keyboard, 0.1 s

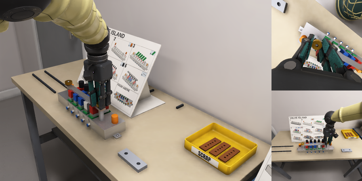R -120 452 822, 0 100 1, -82 0 57, 26. Camera 570, 0 45 89, 100 0 0

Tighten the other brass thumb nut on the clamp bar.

> x26
